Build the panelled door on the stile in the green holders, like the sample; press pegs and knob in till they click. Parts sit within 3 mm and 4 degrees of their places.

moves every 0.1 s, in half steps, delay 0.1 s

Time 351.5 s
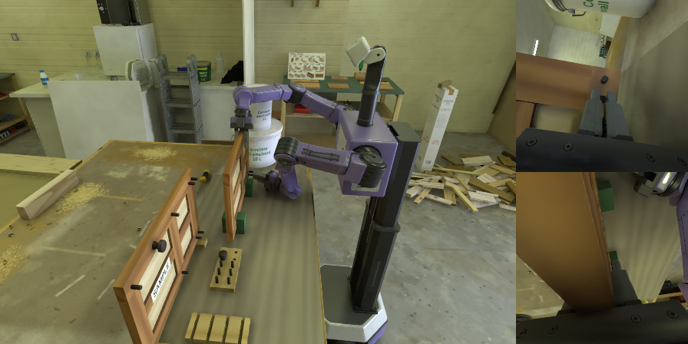C530 R482645553496592462600500490029e545607630 L496695580418500557500600500008e528625505

hold
hold
L496504499
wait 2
L494504501
L490504500
L484504501
L481502503
L479502502
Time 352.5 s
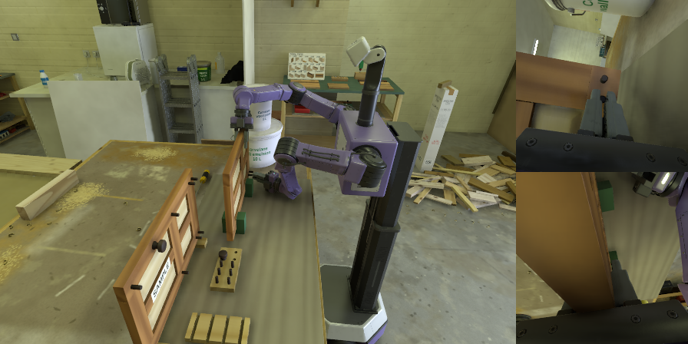C530 R482645553496592462600500490029e545607630 L495696580418500557500600500009e528625505

L481502503
L481502503
L481504503
L481504503
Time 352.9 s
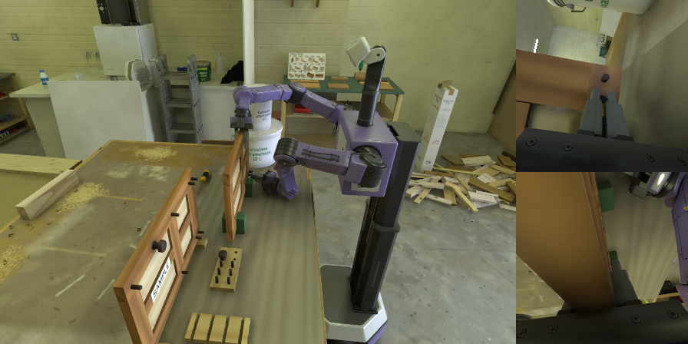C530 R482645553496592462600500490029e545607630 L492695580418500557500600500009e527625504

L479504502
L475502504
L471504503
R492526501 L494504501500500500500
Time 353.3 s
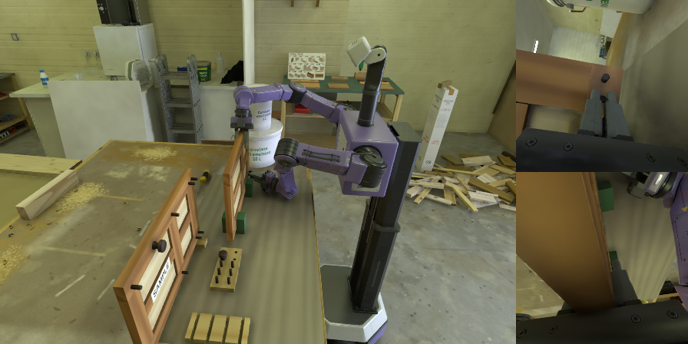C530 R482645553496592462600501490029e545607630 L492695581419500558500600500009e527625504

L496504499500498500500
hold
hold
hold
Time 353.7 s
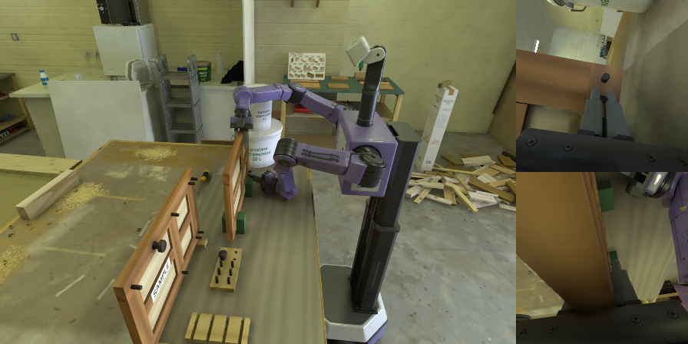C530 R482645553496592462600500490029e545607630 L491695581418500558500600500009e527625504

hold
hold
hold
L500502498
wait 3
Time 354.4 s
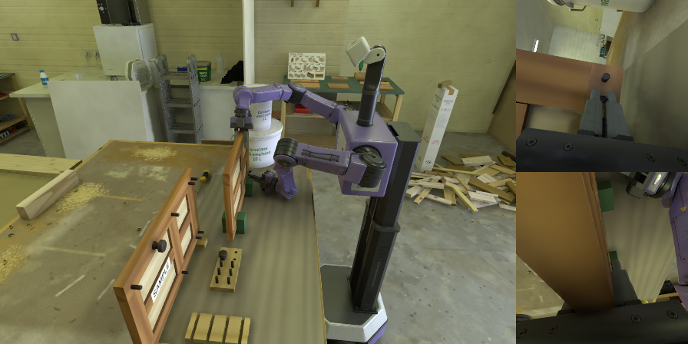C530 R482645553496592462600500490029e545607630 L491695581418500557500600500009e527625504

L496502501
hold
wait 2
R494524499 L496502499500500500511
hold
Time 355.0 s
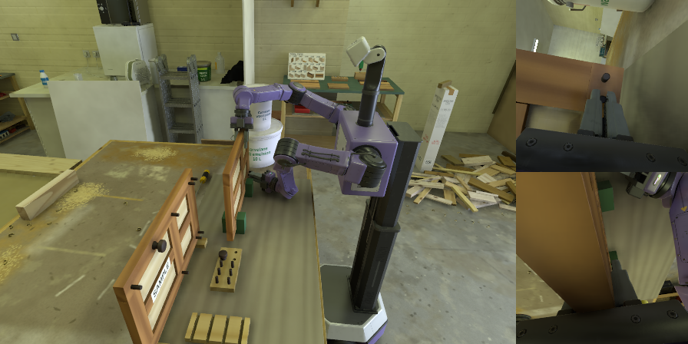C530 R482645553496592462600500490029e545607630 L491695581418500557500600500009e527625504

hold
L496504501
L503504496
L521504486
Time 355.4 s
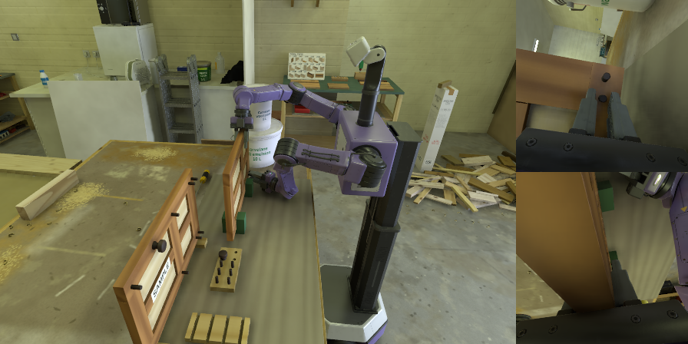C530 R482645553496592462600500490029e545607630 L491695581418500557500600500020e527625504

L535502474501498496500
L540496469504492489500
L532490469508486479500
L518480471510482469500
